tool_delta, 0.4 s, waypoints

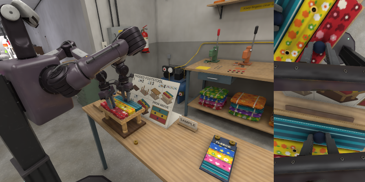R -117 423 823, -1 100 0, 84 1 -54, 28. L -202 423 748, 19 98 -6, -31 0 -95, 28. Base. Camera 589, -4 41 91, 99 10 0

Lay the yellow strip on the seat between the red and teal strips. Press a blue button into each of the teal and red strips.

R500501518500500500487 L501501497500499500487 B500500500
